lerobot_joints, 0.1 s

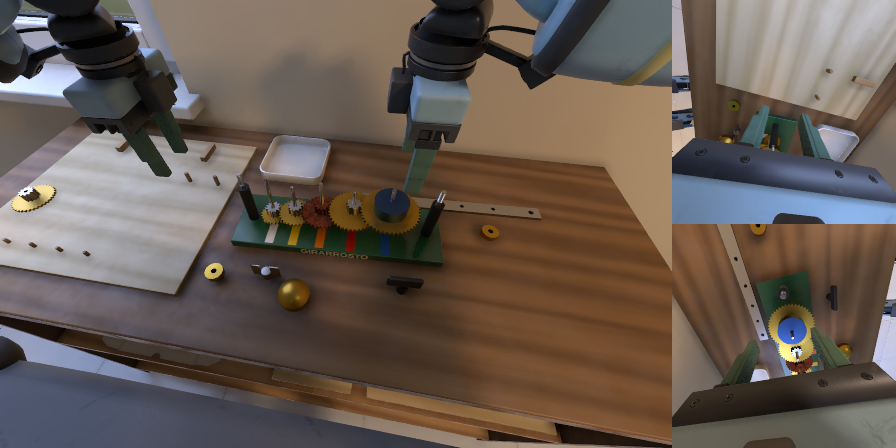R joints 139 17 -89 88 104 -96 -21, 520 -42 955, 1 0 -100, -100 -4 -1, 72. L joints 137 57 -88 107 101 -101 -37, 495 302 942, 0 -1 -100, 100 4 0, 42. Torso joints 303. Base. Head 9 52. Camera 220 12 1195, 60 10 -79, 16 -99 0
{"right_j1.pos": 139.2, "right_j2.pos": 17.3, "right_j3.pos": -89.1, "right_j4.pos": 88.1, "right_j5.pos": 104.3, "right_j6.pos": -95.7, "right_j7.pos": -20.8, "right_grip.pos": 66, "left_j1.pos": 137.3, "left_j2.pos": 57.4, "left_j3.pos": -87.6, "left_j4.pos": 106.5, "left_j5.pos": 101.2, "left_j6.pos": -100.5, "left_j7.pos": -37.1, "left_grip.pos": 38, "t1.pos": 302.6, "forward.pos": 0.0, "left.pos": 0.0, "turn_left.pos": 0.0, "pan.pos": 9.4, "tilt.pos": 52.4}

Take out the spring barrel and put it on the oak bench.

{"right_j1.pos": 138.2, "right_j2.pos": 16.1, "right_j3.pos": -89.1, "right_j4.pos": 89.6, "right_j5.pos": 104.1, "right_j6.pos": -94.5, "right_j7.pos": -18.5, "right_grip.pos": 66, "left_j1.pos": 137.3, "left_j2.pos": 57.4, "left_j3.pos": -87.6, "left_j4.pos": 106.5, "left_j5.pos": 101.2, "left_j6.pos": -100.5, "left_j7.pos": -37.0, "left_grip.pos": 38, "t1.pos": 302.6, "forward.pos": 0.0, "left.pos": 0.2, "turn_left.pos": 0.0, "pan.pos": 9.2, "tilt.pos": 52.4}
